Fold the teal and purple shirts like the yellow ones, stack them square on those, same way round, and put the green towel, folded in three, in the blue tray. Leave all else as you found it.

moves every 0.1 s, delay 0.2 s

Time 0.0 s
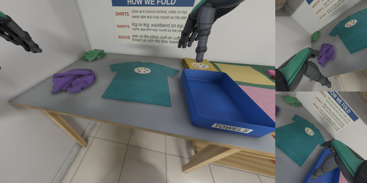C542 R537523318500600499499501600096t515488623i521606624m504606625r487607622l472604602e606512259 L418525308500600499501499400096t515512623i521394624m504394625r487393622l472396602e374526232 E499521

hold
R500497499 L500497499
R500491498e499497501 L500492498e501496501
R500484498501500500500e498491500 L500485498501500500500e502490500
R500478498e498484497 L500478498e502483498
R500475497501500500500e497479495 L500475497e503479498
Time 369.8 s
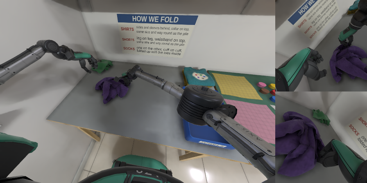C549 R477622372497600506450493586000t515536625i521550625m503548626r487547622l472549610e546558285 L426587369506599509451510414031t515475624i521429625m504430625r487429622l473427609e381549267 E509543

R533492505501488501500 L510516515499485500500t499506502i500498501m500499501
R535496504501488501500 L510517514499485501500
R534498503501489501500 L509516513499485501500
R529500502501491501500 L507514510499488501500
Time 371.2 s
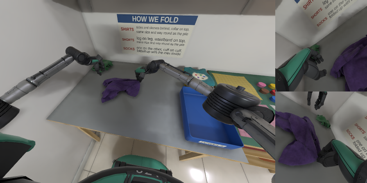C549 R499617374493599508428489569000t515537625i521550626m503548626r487547622l472549610e563558284 L432599379502600507485507401030t515475624i521431626m504431626r487430622l473428609e390558276 E509543

L518514505494487500500
L520516505494486500500
L518517505494486501500
L514519504494487501500
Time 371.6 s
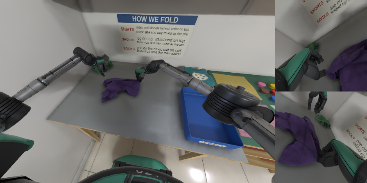C549 R499617374493599508428489569000t515537625i521550626m503548626r487547622l472549610e563558284 L438604380501600500500500400030t515475624i521431626m504431626r487430622l473428609e398561282 E509543

L509521503495489500500
L505524502496491500500
L503526501497493500500
L503523500498496500500
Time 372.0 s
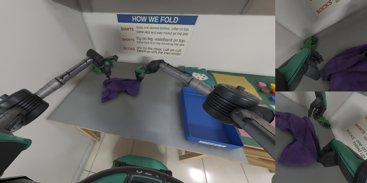C549 R499617374493599508428489569000t515537625i521550626m503548626r487547622l472549610e563558284 L443613382502600492517492402030t515475624i521431626m504431626r487430622l473428609e406565287 E509543

L502517500499497500500
L501509500
hold
hold
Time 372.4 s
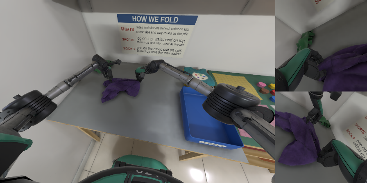C549 R499617374493599508428489569000t515537625i521550626m503548626r487547622l472549610e563558284 L444621382502599490523489403030t515475624i521431626m504431626r487430622l473428609e409567287 E509543

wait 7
Lt500495500i500506500m500506500r500505500l500505500
L500500500
Lt500495500i500506500m500506500r500505500l500505500
Lt500495500i500506500m500506500r500505500l500505500
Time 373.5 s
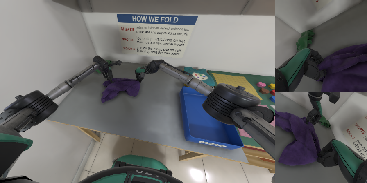C549 R499617374493599508428489569000t515537625i521550626m503548626r487547622l472549610e563558284 L444621382502599490523489403025t515473624i521434626m504433626r487433622l473430609e409567287 E509543

Li500506500m500506500r500505500l500505500
Lt500495500i500506500m500506500r500505500l500505500
Lt500495500i500507500m500506500r500505500l500505500
Lt500495500i500507500m500506500r500505500l500505500
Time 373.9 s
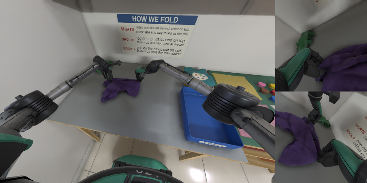C549 R499617374493599508428489569000t515537625i521550626m503548626r487547622l472549610e563558284 L444621382502599490523489403012t515468625i521441626m504441626r487439622l473437609e409567287 E509543

Lt500494499i500508499m500506499r500505500l500505500
Lt500494499i500508498m500506499r500505500l500505500
Lt500493499i500507498m500506499r500505500l500505500
Lt501497499i500503499m500502499r500506500l500506500
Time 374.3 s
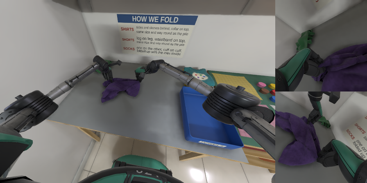C549 R499617374493599508428489569000t515537625i521550626m503548626r487547622l472549610e563558284 L444621382502599490523489403003t515465625i521447626m504447626r487445622l472443609e409567287 E509543

Lt502484495i499510497m501504498r500506500l500506500
Lt503472488i498516493m501508495
Lt504463483i497520491m501510495
hold
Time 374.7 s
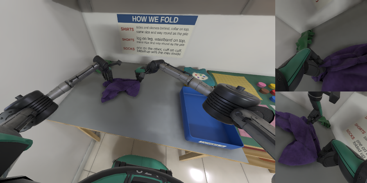C549 R499617374493599508428489569000t515537625i521550626m503548626r487547622l472549610e563558284 L444621382502599490523489403001t515465625i522449626m504449626r487452622l472450609e409567287 E509543

hold
Lt505465483
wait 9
R501499500 L500499499
R502496499 L499494499502503500500e493496498
R504491498 L499488499504506500500e488494496
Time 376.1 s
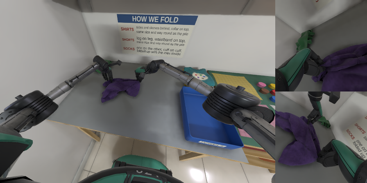C549 R499617374493599508428489569000t515537625i521550626m503548626r487547622l472549610e564558284 L444621382502599490523489403000t515463625i522449626m504448626r487453622l472451609e409567287 E509543

R507486497 L497479498506509500500
R509481496 L497473497507512501500
R510476495 L497468496507512501500
R508473493500499501500e520488499 L500466494507512500500
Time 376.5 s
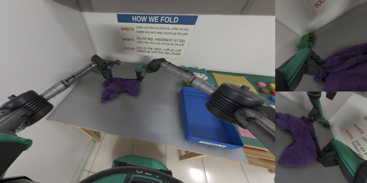C549 R501613373493599508428489569000t515537625i521550626m503548626r487547622l472549610e568556284 L443616381501600495514495401000t515463625i522449626m504448626r487453622l472451609e403564285 E509543

R508468491 L500464492507510500500
R507464489501500501500 L501462490506510500500
R506460487501500501500 L501460488506509499500
R505461486501500501500 L502460487506509499500
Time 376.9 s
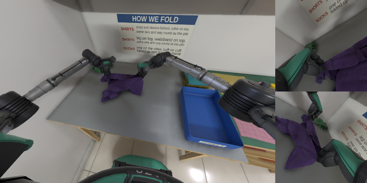C549 R505602371492599508428488568000t515537625i521550626m503548626r487547622l472549610e577551283 L443602379500600505499505400000t515463625i522449626m504448626r487453622l472451609e395560280 E509543

R505467488500500501500 L501467489505508500500
R504477492500500501500 L501475492503506500500
R502488496 L500487496
L500495499500501499500
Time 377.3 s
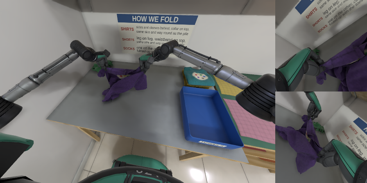C549 R507587366491599510428486568000t515537625i521550626m503548626r487547622l472549610e584547281 L444588375501599513487513402000t515463625i522449626m504448626r487453622l472451609e390556277 E509543

hold
hold
hold
hold
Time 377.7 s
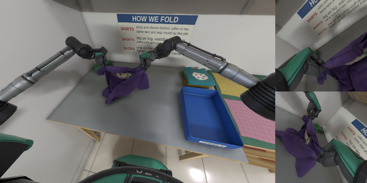C549 R507586365490599510428486568000t515537625i521550626m503548626r487547622l472549610e584546281 L444585374503599513485514402000t515463625i522449626m504448626r487453622l472451609e389555276 E509543

hold
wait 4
R500499500
hold
hold
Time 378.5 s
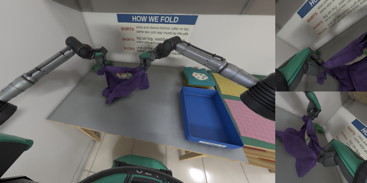C549 R507586365490599510428486568000t515537625i521550626m503548626r487547622l472549610e584546281 L444586375503599513485514402000t515463625i522449626m504448626r487453622l472451609e389555277 E509543

hold
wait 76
R503491497 L502490497501501500500
R505480494501501501500 L504480494502501500500e497491500
R509466491 L507466491502501500500
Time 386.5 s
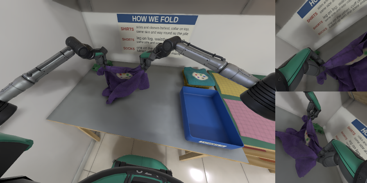C549 R507586365490599510428486568000t515537625i521550626m503548626r487547622l472549610e584546281 L444585374503599513485514402000t515463625i522449626m504448626r487453622l472451609e389555276 E509543

R510458488502501502500e517482494 L510459488502502500500
R512453487502502502500e518480493 L510453487503502500500
R512453487502502502500e517481492 L510453487503502499500
R512452487502502502500 L510452488502502499500
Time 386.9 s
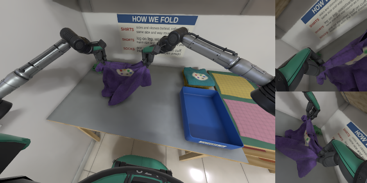C549 R510572362488599512430483569000t515537625i521550626m503548626r487547622l472549610e591540278 L447572371503599517483517403000t515463625i522449626m504448626r487453622l472451609e388551277 E509543

R512454487501502502500 L511453488502502500500
R512453487501502502500 L511453488503502500500
R512453488501501501500 L511453488503502499500
R512453488501501501500 L511454488503502499500
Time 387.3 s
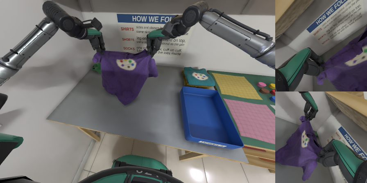C549 R515553357486598515433479571000t515537625i521550626m503548626r487547622l472549610e596533275 L451553366504598520481521404000t515463625i522449626m504448626r487453622l472451609e390547280 E509543

R512454489501501501500e506480494 L511453488503501499500
R512453489501501501500 L511453488503501499500
R513453489501501501500 L512452488503501499500
R513453488501501501500 L512453488503502499500
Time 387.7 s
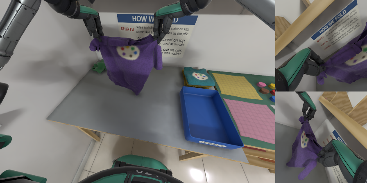C549 R520535353485597517434477572000t515537625i521550626m503548626r487547622l472549610e599526273 L456535362506597525480525405000t516463625i522449626m504448626r487453622l472451609e393542285 E509543

R512455489501501501500 L511455489503502500500
R510462491 L509463491503501500500
R507472493 L507473493e508485507
R503485496500500500500 L503485496
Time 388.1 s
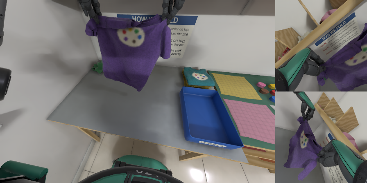C549 R525516348483597519436475572000t515537625i521550626m503548626r487547622l472549610e599520272 L460516358507596528478529407000t516463625i522449626m504448626r487453622l472451609e399535291 E509543

L501494499
R500499500
hold
hold
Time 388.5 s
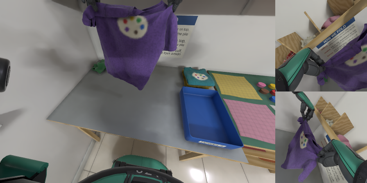C549 R526511347483597519436475572000t515537625i521550626m503548626r487547622l472549610e599518271 L461511357507595529478530407000t516463625i522449626m504448626r487453622l472451609e400532292 E509543

L500499499501500500500
hold
hold
R500500500
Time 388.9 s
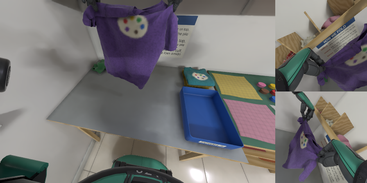C549 R526511347483597519436475572000t515537625i521550626m503548626r487547622l472549610e599518271 L461511357507595530478531408000t516463625i522449626m504448626r487453622l472451609e400533292 E509543

hold
hold
hold
hold
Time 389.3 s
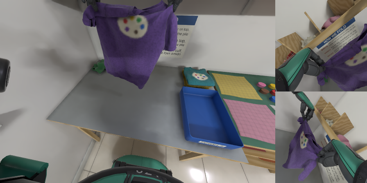C549 R526511347483597519436475572000t515537625i521550626m503548626r487547622l472549610e599518271 L461511357507595530478531408000t516463625i522449626m504448626r487453622l472451609e400533292 E509543

hold
hold
hold
hold
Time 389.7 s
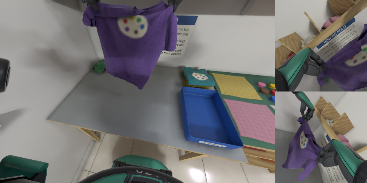C549 R526511347483597519436475572000t515537625i521550626m503548626r487547622l472549610e599518271 L461511357507595530478531408000t516463625i522449626m504448626r487453622l472451609e400533292 E509543

hold
hold
hold
hold
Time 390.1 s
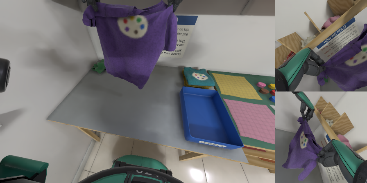C549 R526511347483597519436475572000t515537625i521550626m503548626r487547622l472549610e599518271 L461511357507595530478531408000t516463625i522449626m504448626r487453622l472451609e400533292 E509543

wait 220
R500503507502502501500 L500506507502500499500
R500508516504505503500e502502499 L500513516504500499500
R499514527506507504500e501508501 L500523528505500498500
R499516534507509505500e498510504 L500528536507500498500
R499520537507510506500e497513505 L501533539508500498500
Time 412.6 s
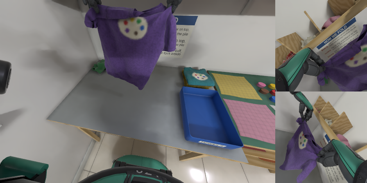C549 R526513352482596523439471574000t515538625i521551626m503548626r487547622l472549610e599519272 L462514361508594533478534409000t516463625i522449626m504448626r487453622l472451609e399536291 E509543

R500519536508511506500 L501533539509500498500
R501521531508510505500 L503535536508500498500
R501523527508509504500 L504538535507500498500
R502524525507509504500 L506540535506500499500
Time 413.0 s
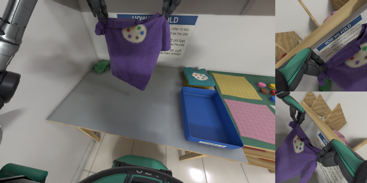C549 R526521366479591535453459578000t515538625i521551626m503548626r487547622l472549610e598524273 L462527376511590543479544413000t515463625i522449626m504448626r487453622l472451609e399544290 E509543

R502526523506508503500 L505542535505500499500
R501528517505508503500 L505543527504500499500
R500530509504507502500 L503542517503500499500
R499533495501504500500 L501541500500500500500
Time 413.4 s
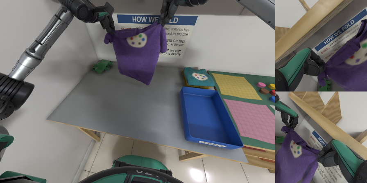C549 R526531377480587545464451579000t515538625i521551626m503548626r487547622l472549610e597531275 L464543391512587549480550416000t515463625i522449626m504448626r487453622l472451609e402552290 E509543

R498536483497500498500 L498539486497500501500e488510487
R496539472495498497500e514511488 L496538474495500501500
R494541466494498497500e515511486 L495536468494500501500
R494540463493498497500e514512486 L495535467493500502500
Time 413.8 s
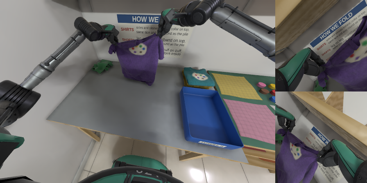C549 R526545374482587545467451581000t515538625i521551626m503548626r487547622l472549610e600537272 L464560390512587547479549415000t515463625i522449626m504448626r487453622l472451609e398557285 E509543

R494540464493498498500e512512487 L495534468493500502500
R495538466493497498500 L496533469493500502500
R495537466494497497500 L496531470493500501500
R494536466494497497500 L496529470493500501500
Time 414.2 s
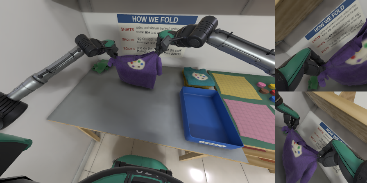C549 R524561359484591538463459583000t515538625i521551626m503548626r487547622l472549610e606541266 L462574376510591540478541411000t515463625i522449626m504448626r487453622l472451609e391558277 E509543

R494536465494498497500 L495529470494500502500
R494535464493498497500 L495528470494500502500
R495535464493497497500 L495528470493500502500
R494535465493497497500e505506491 L496528470493500502500
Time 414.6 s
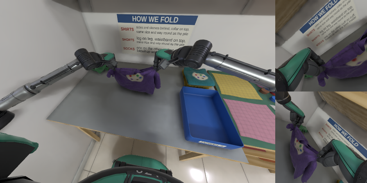C549 R522576345486594530459467585000t515538625i521551626m503548626r487547622l472549610e609546261 L460586364508594532478533408000t515463625i522449626m504448626r487453622l472451609e386558270 E509543

R494535465493497496500 L496528469493500502500
R494535465492497495500 L496528470492501502500
R494536465491497495500 L496527470492500502500
R494535465491498495500 L496527470492500502500
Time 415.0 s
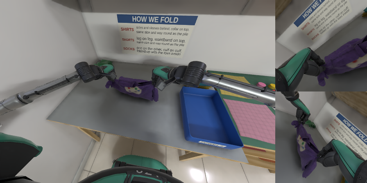C549 R519590330490597520454477586000t515538625i521551626m503548626r487547622l472549610e611550258 L458598351505597523477524405000t515463625i522449626m504449626r487453622l472451609e382557264 E509543

R494535465491498495500 L497526469492500502500
R493534464491497495500 L496525469492500502500
R493532463491497495500e497509500 L496524468492500502500
R493530461491498495500e496508501 L495523465492500502500
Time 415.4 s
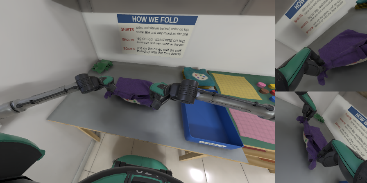C549 R517604316496600508450491586000t515538625i521551626m503548626r487547622l472549610e610554256 L457609338503599512477513404000t515463625i522449626m504449626r487453622l472451609e379555260 E509543

R493528460491498495500 L494522462491500502500
R493527458491498495500 L494521460491500502500
R493525459492498495500 L494519460491501502500
R494520465493498496500 L495515466493501501500
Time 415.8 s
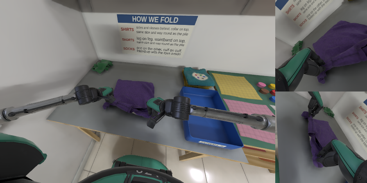C549 R515616300503600496447505585000t515538625i521551626m503548626r487547622l472549610e608559256 L455618324500600501477501403000t515463625i522449626m504449626r487453622l472451609e377551256 E509543

R495514474495498496500 L496511475495500501500
R498507486497499498500 L498506487497500501500
R499503495 L500502495
L500500499499500500500
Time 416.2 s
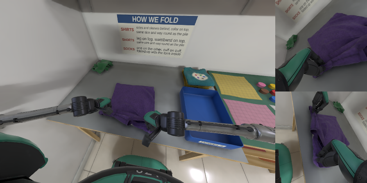C549 R513624286509599488446515583000t515538625i521551626m503548626r487547622l472549610e606563256 L453624311498600493477493403000t515463625i522449626m504449626r487453622l472451609e375548253 E509543

L500500500
hold
hold
hold
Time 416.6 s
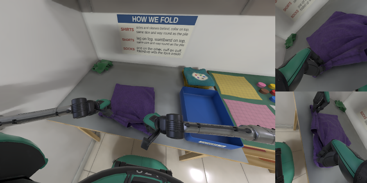C549 R513624286509599487446515582000t515538625i521551626m503548626r487547622l472549610e606563256 L453624310498600492477491403000t515463625i522449626m504449626r487453622l472451609e375548253 E509543

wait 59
Rm502491495
Rt503525488i498487494m501498497r500505501l499505501 Lt502475489i498512495m500504497r500494501l499495501
Rt501503497i500506500m499512500r500513501l498516501 Lt501497497i499493501m499489500r499483502l498484501
Rt499485499i500517500m498524501r499521500l499523500 Lt500514499i499480500m500481500r499474502l499477500
Rt499479500i501520499m499521501r500521499l500517499 Lt500519500i499479499m500483500r500483499l500482500
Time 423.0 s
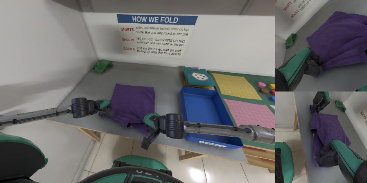C549 R513624286509599487446515582000t516540624i520554626m505551625r487552622l471555610e606563256 L453624310498600492477491403000t515462624i522447626m504447625r487447623l471445610e375548253 E509543

Rt499479501i501518499m500514499 Lt500520501i499482498m500486499r501493498l501491499
Rt500491500i500509499m500506498r501507500l502506499 Lt500508501i500493499m500493500r501495498l501494499
Rt500498500i500502500m500503499 Lm500497500
Rt500501500m500501500r500501500 Lt500499500
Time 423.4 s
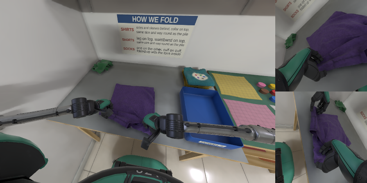C549 R513624286509599487446515582038t515519624i521574625m504572625r487573622l471572609e606563256 L453624310498600492476491403040t515481624i521426625m504427625r487430622l472427609e375548253 E509543

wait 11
R500498500 L500499500
R501490500501500500500 L499491500501501500500
R503480500502500501500e506489500 L497480501502503500500
R505469501503500502500e510484498 L494468503503505499500
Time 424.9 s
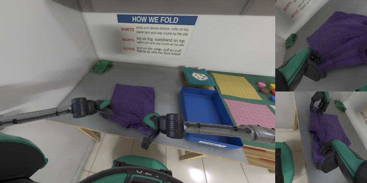C549 R513624286509599487446515582038t515520624i521573625m504573625r487574622l473576609e606562256 L453624310498600492476491403039t515480624i521426625m504427625r487426622l472424609e375547253 E509543

R507462505504501503500e511482497 L492461506503507499500
R508459516504502503500e510481498 L491459515503509499500
R510462528503503502500e507480501 L491462525502510499500
R511466540503503501500e504481504 L491466535502510499500
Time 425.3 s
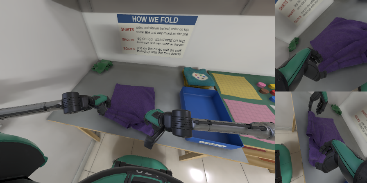C549 R515611288505600492446510584038t515520624i521573625m504573625r487574622l473576609e610555255 L450610312499600496469496405039t515480624i521426625m504427625r487426622l472424609e372534250 E509543

R511472547503503502500e501484506 L492472539502510499500
R511479550503504502500 L495479540502510499500
R510485549502504502500 L497486538502509499500
R508491548502504501500 L500492537502507499500
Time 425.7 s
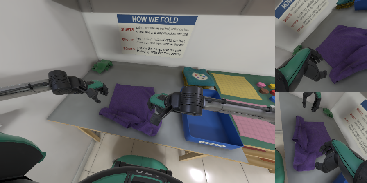C549 R519598304503600496449505586038t515520624i521573625m504573625r487574622l473576609e611549257 L447598326500600499456499410039t515480624i521426625m504427625r487426622l472424609e373535252 E509543

R507494548503504501500 L501495537501506499500e510526521
R507496549503504501500 L502497537501506499500e513526523
R508496550503504501500 L503496538502507500500e516524525
R508497550503504501500 L503498537502507500500
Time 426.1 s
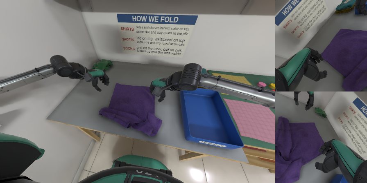C549 R522595324501600499454502589038t515520624i521573625m504573625r487574622l473576609e608548262 L447594341501600500447501415039t515480624i521426625m504427625r487426622l472424609e377546260 E509543

R508497549503503501500 L503497537501506500500
R507498541503503501500 L502498531501505499500
R505498531 L503498523
R503499517502502501500 L501498512501502500500
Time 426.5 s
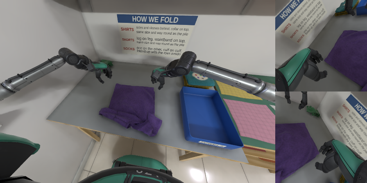C549 R525594344499600501458499591038t515520624i521573625m504573625r487574622l473576609e602548268 L448594357502600501439502420039t515480624i521426625m504427625r487426622l472424609e384554270 E509543

L500499504
hold
L500500499
hold
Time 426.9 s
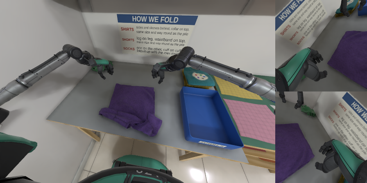C549 R526593350498600503460496592038t515520624i521573625m504573625r487574622l473576609e601548269 L448593361502600502437503422039t515480624i521426625m504427625r487426622l472424609e386556272 E509543

R500503502500501499500 L501503502500498500500
R499509506500503499500e495500504 L503509505500496500500
R498517511499506500500e491503507 L507517509500493500500
R496525516499510500500 L510525515499491501500
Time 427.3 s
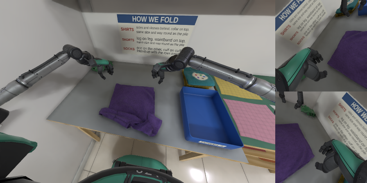C549 R526594351499600503461497592038t515520624i521573625m504573625r487574622l473576609e600549270 L449594362502600502439503421039t515480624i521426625m504427625r487426622l472424609e387556273 E509543

R496531519498512500500 L512531518499488501500
R496533519498513500500 L512532519499487501500
R496534518499513499500 L511533517499488501500
R495535515499513499500 L510534515499489501500
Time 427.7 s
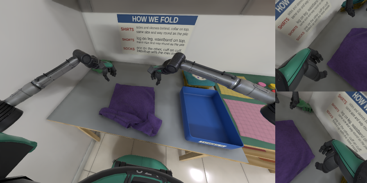C549 R525604357499600501474499597038t515520624i521573625m504573625r487574622l473576609e592553274 L452604368501600501450502413039t515480624i521426625m504427625r487426622l472424609e394562277 E509543

R496536512499512500500 L509536512499489501500
R497537509499511500500 L507538509499490501500
R498535507500509500500e482512504 L505535506499493501500
R498528503500505500500 L503528503
